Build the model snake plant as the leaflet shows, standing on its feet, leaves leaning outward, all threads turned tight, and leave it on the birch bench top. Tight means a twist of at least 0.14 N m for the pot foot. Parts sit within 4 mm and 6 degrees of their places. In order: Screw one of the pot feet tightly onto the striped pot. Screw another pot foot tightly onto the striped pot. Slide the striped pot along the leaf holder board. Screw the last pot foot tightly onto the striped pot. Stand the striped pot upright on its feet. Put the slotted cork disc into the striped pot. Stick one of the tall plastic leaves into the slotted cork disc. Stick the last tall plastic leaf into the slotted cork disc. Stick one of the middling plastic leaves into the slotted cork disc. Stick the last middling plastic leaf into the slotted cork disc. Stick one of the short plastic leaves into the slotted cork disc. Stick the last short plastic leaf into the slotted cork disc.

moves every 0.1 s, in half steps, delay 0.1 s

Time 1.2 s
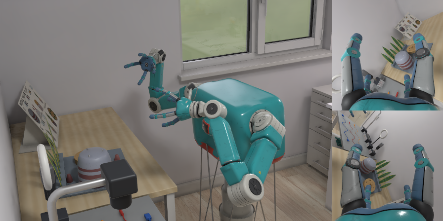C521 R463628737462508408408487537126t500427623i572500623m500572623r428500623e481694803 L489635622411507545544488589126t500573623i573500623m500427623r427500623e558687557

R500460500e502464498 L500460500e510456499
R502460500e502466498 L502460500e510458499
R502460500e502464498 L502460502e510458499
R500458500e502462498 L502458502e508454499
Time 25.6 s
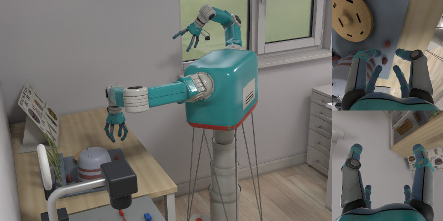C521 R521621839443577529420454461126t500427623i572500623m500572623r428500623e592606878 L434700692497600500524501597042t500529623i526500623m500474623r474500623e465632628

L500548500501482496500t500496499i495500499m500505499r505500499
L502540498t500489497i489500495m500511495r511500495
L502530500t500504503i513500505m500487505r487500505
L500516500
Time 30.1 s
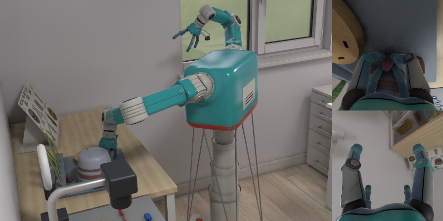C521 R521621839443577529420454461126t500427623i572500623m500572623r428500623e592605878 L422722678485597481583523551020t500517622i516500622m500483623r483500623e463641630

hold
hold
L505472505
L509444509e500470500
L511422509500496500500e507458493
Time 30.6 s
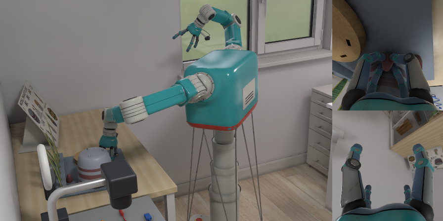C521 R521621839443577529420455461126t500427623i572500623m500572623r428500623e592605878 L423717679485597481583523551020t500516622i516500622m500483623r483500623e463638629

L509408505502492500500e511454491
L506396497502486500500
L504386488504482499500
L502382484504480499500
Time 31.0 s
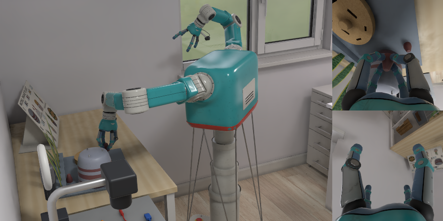C521 R521621839443577529420454461126t500427623i572500623m500572623r428500623e592606878 L424695679486597481578522559020t500516622i516500622m500483623r483500623e467627627

L500380484504478501500
L500380484504478501500
L502380482504476501500
L503384478504470499500
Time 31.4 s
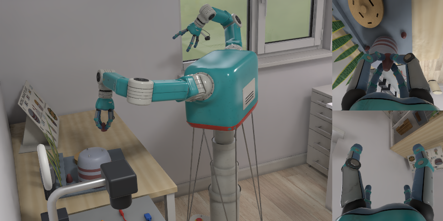C521 R521621839443577529420454461126t500427623i572500623m500572623r428500623e592606878 L425669675489598482567520572020t500516622i516500622m500483623r483500623e472619625

L501386474506462499500
L501392462508446499500
L500406450508430499500
L501448444508422499500
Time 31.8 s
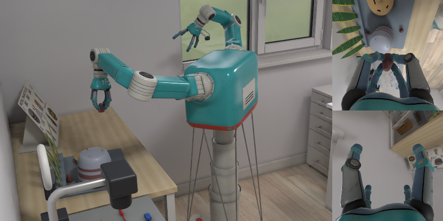C521 R521621839443577529420454461126t500427623i572500623m500572623r428500623e592606878 L425646667496599485533515593020t500516622i516500622m500483623r483500623e474614624

L503496444506422499500
L502548456502438498500
L500582470502458498500
L501590480500472498500
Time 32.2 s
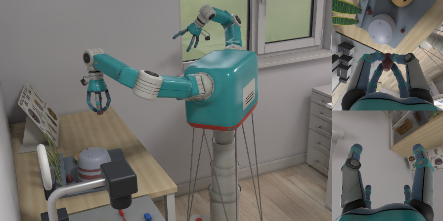C521 R521621839443577529420454461126t500427623i572500623m500572623r428500623e592606878 L425654658504599488487512598020t500516622i516500622m500483623r483500623e480614620

L502584484500476498500
L500574484500480500500
L500566486500484500500
L501554492500488500500
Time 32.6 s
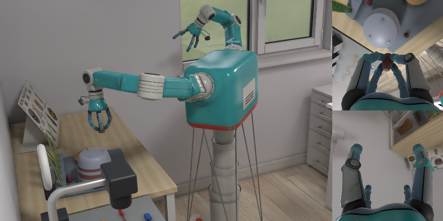C521 R521621839443577529420454461126t500427623i572500623m500572623r428500623e592606878 L425672654507599489472513595020t500516622i516500622m500483623r483500623e481615619

L501546496502492500500
L502538498
L502528498500500500500
L500514500
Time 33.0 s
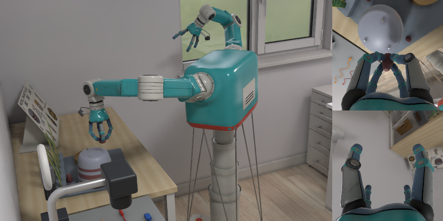C521 R521621839443577529420454461126t500427623i572500623m500572623r428500623e592606878 L425681654508599490469512594020t500516622i516500622m500483623r483500623e481616619

L500502500
hold
hold
hold
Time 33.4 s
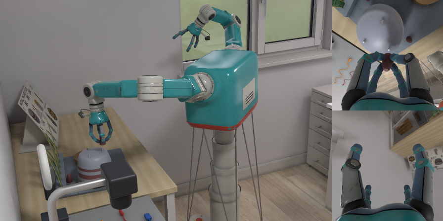C521 R521621839443577529420454461126t500427623i572500623m500572623r428500623e592606878 L425681654507599490469512594020t500516622i516500622m500483623r483500623e481616619

L498508502494500497500
L493518505487500494500
L491520507483500494500
L493518507485500494500e470516516
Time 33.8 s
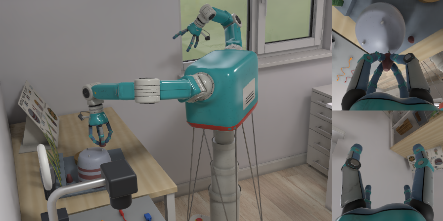C521 R521621839443577529420454461126t500427623i572500623m500572623r428500623e592606878 L424685655511598482469521593020t500516622i516500622m500483623r483500623e476620621

hold
L500500500
hold
Li482501490m499519490r519501490
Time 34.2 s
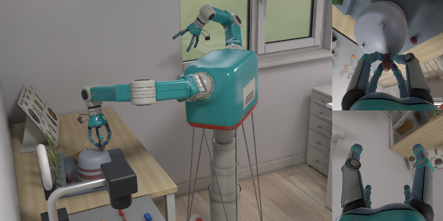C521 R521621839443577529420455461126t500427623i572500623m500572623r428500623e592605878 L424686655512597478470524592020t500516622i516500622m500483623r483500623e473621622

Lt500488494i482501490m499519490r519501490
Li482501490m499519489r519501490
L502498500i482501490m499519489r519501490
L502500500i482501491m499519490r519501490
L502504500i482501490m499519490r519501490
L502506500i482501490m499519490r519501490
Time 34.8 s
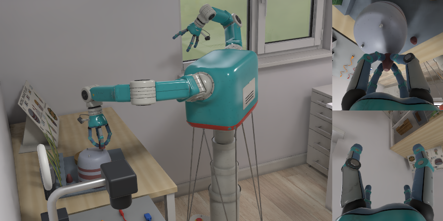C521 R521621839443577529420454461126t500427623i572500623m500572623r428500623e592605878 L424687655512597478470524592020t500516622i516500622m500483623r483500623e473621622

L500506500i482501490m499519490r519501490
L500506500i482501490m498519490r519501490
L502506498i482501490m498519490r519501490
L500498500i483501491m498519490r519501490
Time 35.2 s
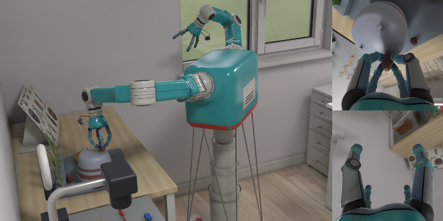C521 R521621839443577529420454461126t500427623i572500623m500572623r428500623e592605878 L424688655512597478470524592020t500516622i516500622m500483623r483500623e473621622

L500494500i483501491m498519490r519501490
Li483501491m498519490r519501490
Li483501491m498519490r519501490
Li482501491m498519490r519501490
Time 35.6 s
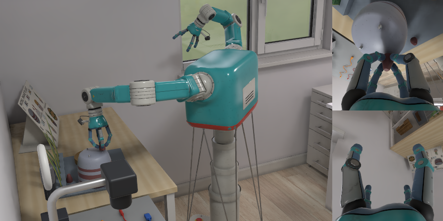C521 R521621839443577529420454461126t500427623i572500623m500572623r428500623e592605878 L424688655512597478470524592020t500516622i516500622m500483623r483500623e473621622

Li482501491m498519490r519501490
Li482502491m498519490r519502490
L502500496i482502490m498519490r519502490
Li482502490m498519490r519502490
L504500497i482502490m498519490r519502490
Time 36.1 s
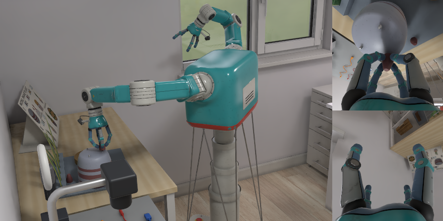C521 R521621839443577529420454461126t500427623i572500623m500572623r428500623e592605878 L424688655512597478470524592020t500516622i516500623m500483623r483500623e473621622

L502500498i482502490m498519490r519502490
L502502498i482502490m498519490r519502490
Li482502490m498519490r519502490
Li482502490m498519490r519502490
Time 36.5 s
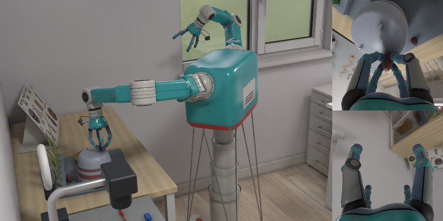C521 R521621839443577529420454461126t500427623i572500623m500572623r428500623e592605878 L424689655512597478470524592020t500517622i516500622m500484623r483500623e474621622

L502500498i482502490m498518490r519502490
Li482502490m498518490r519502490
Li482502490m498518490r519502490
Li482502490m498518490r519502490
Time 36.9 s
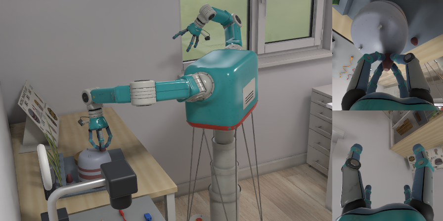C521 R521621839443577529420454461126t500427623i572500623m500572623r428500623e592605878 L424689655512597478470524592020t500517623i516500622m500484623r483500622e473621622

Li482502490m498518490r519502490
Li482502490m498518490r519502490
L502500496i482502490m498518490r519502490
Li482502490m498518490r519502490
Li483502490m498518490r519502490
Li483502490m498518490r519502490
Li483502491m498518490r519502490
Li483502491m498518490r519502490
Li483502491m498518490r519502490
L502502496i483502491m498518490r519502490
Li483502491m498518490r519502490
Li483503491m498518490r519502490
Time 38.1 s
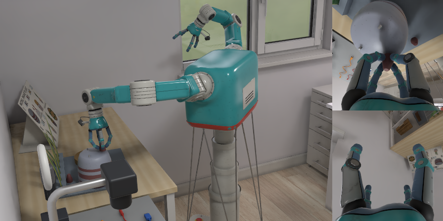C521 R521621840443577529420454461126t500427623i572500623m500572623r428500623e592605878 L424689655512597479470524592020t500517623i516500622m500484622r483500622e473621622

Lt500487494i483503491m498518490r519503490
Li483503491m498518490r519503490
L500498498i483503491m498518490r519503490
Li483503491m498518491r519503490
Li483503491m498518491r519503490
Li483503491m498518490r519503490
L500498500i483503491m498518490r519503489
Li483503491m498518490r519503489
Li483503491m498518490r519503489
Li483503491m498518490r519503490
Li483503491m498518490r519503490
Lt500493497i491502496m499510496r510502496
Lt500501500i499500500m500501500r501500500
Lt500502500i501500500m500499500r499500500
Lt500503500i503500500m500498500r498500500
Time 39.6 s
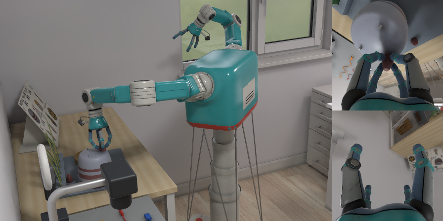C521 R521621839443577529420454461126t500427623i572500623m500572623r428500623e592605878 L424689655512597478470524592022t500518623i517500623m500482623r482500623e473621622

Lt500503499i503500499m500497499r497500499
Lt500505500i506500500m500494500r494500500
L502498498r494500500
Lr496500500
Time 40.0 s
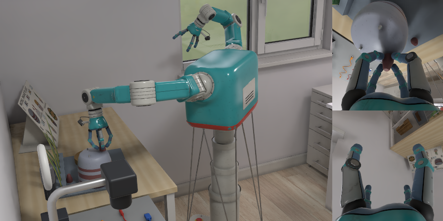C521 R521621839443577529420454461126t500427623i572500623m500572623r428500623e592605878 L424689655512597478470524592031t500522623i521500623m500478623r478500623e473621622

Lt500502500i502500500r499500500
hold
L502498498506500503500i501500500
L502500496517500510500
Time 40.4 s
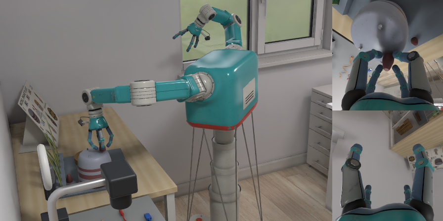C521 R521621839443577529420454461126t500427623i572500623m500572623r428500623e592605878 L424689655512597479470524592036t500525623i524500623m500476623r476500623e474621622

L505500495526500515500
L505498493528500516500
L503496494523500513500
hold
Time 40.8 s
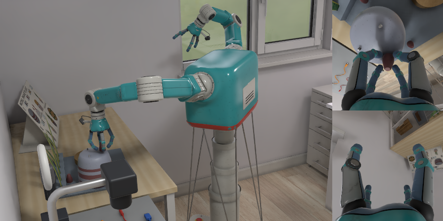C521 R521621839443577529420454461126t500427623i572500623m500572623r428500623e592605878 L424689654502600497468504595036t500525623i524500623m500476623r476500623e483615618

hold
hold
hold
Lt500496500i496500500m500505500r504500500
hold
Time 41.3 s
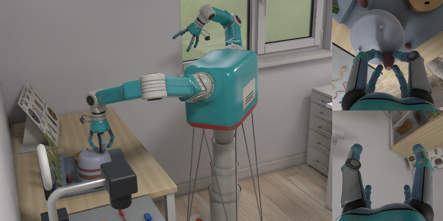C521 R521621839443577529420454461126t500427623i572500623m500572623r428500623e592605878 L424689654500600499468501595036t500525623i524500623m500476623r476500623e483615617

Lt500496500i496500500m500505499r504500500
Lt500496500i496500500m500506499r504500500
Lt500496500i496500500m500505500r504500500
Lt500501500i496500500m500504500r504500500
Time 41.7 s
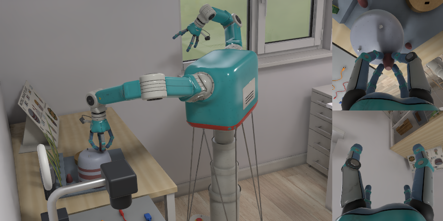C521 R521621839443577529420454461126t500427623i572500623m500572623r428500623e592605878 L424689654500600499468501595025t500520623i520500623m500482623r480500623e483615618

Lt500501500i495500500m500499500r499500500
L502500500t500498499i499500499m500502499r502500499
L502502500t500490497i490500495m500511495r512500495
Lt500485493i482500490m500519490r519500490
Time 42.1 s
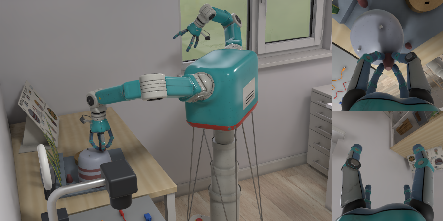C521 R521621839443577529420454461126t500427623i572500623m500572623r428500623e592605878 L424689654500600499468501595022t500519623i517500623m500484623r482500623e483615618

Lr518500491
Lt500486493i480500489m500520489r520500489
L500502498t500484492i478500487m500522487r522500488
Lt500482491i476500486m500524485r524500486
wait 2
L500500498500522500500i477500486
L500500498500558500500
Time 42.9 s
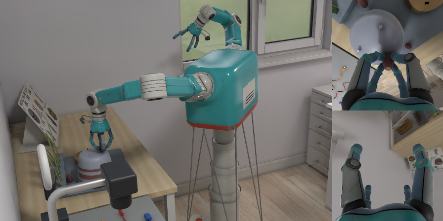C521 R521621839443577529420454461126t500427623i572500623m500572623r428500623e592605878 L424689654500600499474501597020t500518623i516500622m500485622r483500622e483615618

L502502498500584498500
L502502498498594498500
L502502498498594500500
L502502498500594500500
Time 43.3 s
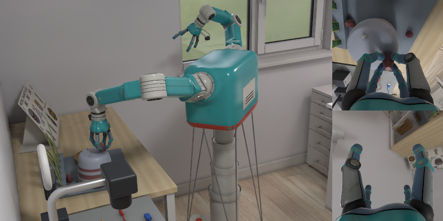C521 R521621840443577529420454461126t500427623i572500623m500572623r428500623e592605878 L424689654500600499538501592020t500518623i516500622m500485622r483500622e483615617

L502502498500596498500
L502500498498596498500
L502502498498594498500
L504502497498594498500
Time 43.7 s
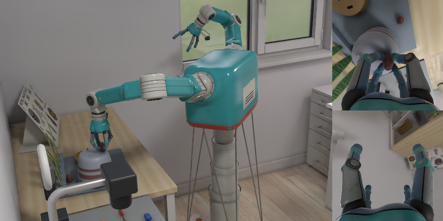C521 R521621840443577529420454461126t500427623i572500623m500572623r428500623e592605878 L424689654500600499589500545020t500518623i516500622m500485622r483500622e483615618

L504502497498594498500
L502502496498594498500
L502502496498596500500
L502500496500594500500
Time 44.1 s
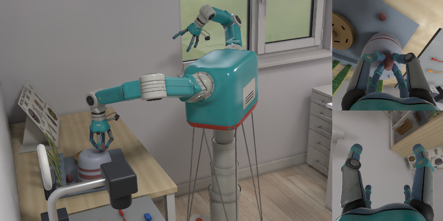C521 R521621840443577529420454461126t500427623i572500623m500572623r428500623e592605878 L424689654500600499597500476020t500518623i516500622m500485622r483500622e483615618

L503502494498594498500
L503502494498594498500
L503502494498594500500
L503500494498594500500
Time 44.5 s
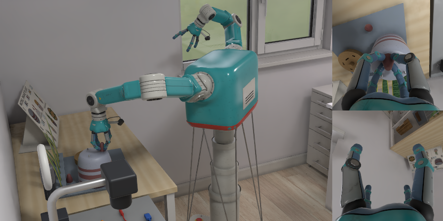C521 R521621840443577529420454461126t500427623i572500623m500572623r428500623e592605878 L424689655500600500558500419020t500518623i516500622m500485622r483500622e483615618

L501500494498594498500t500482490i477499487m501524485
L501502494498594498500m501524485
L501502496498594500500i477499487m501524485r523499486
L501500496498594500500i477499487m501524485r523499486
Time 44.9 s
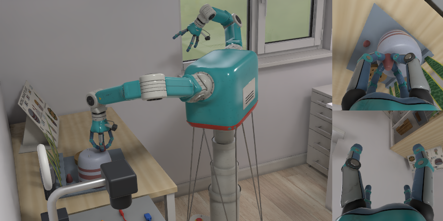C521 R521621840443577529420454461126t500427623i572500623m500572623r428500623e592605878 L425689654500600499492499400020t500518623i516500622m500485622r483500622e483615618

L499500496500594500500i477499487m501524485r523499486
L499502496500596500500i477499487m502524485r523499486
L499502496498594500500i477499487m502524485r523499486
L499502496498594500500i477499487m502524485r523499486
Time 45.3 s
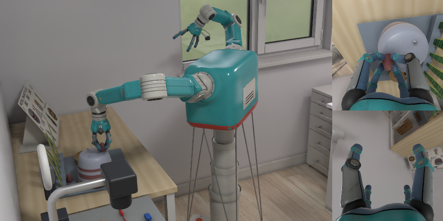C521 R521621840443577529420454461126t500427623i572500623m500572623r428500623e592605878 L425690654501600499429500429020t500518623i516500622m500485622r483500622e483615618

L499500496500594500500i478499487m502524485r524499486
L498500498500594500500i478499487m502524485r524499486
L498502498500594500500i478499487m502524485r524499486
L498502498500594500500i478499487m502524485r523499486
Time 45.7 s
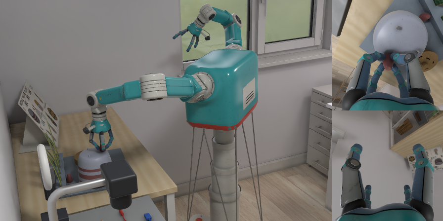C521 R521621839443577529420454461126t500427623i572500623m500572623r428500623e592605878 L425690654501600500400501492020t500518623i516500622m500485622r483500622e483615617

L498500498500570500500i478499487m502524485r523499486
L498500500500532500500i478499487m502524485r523499486
Li478499487m502524485r523499486
L498500500500502502500i478499487m502524485r523499486
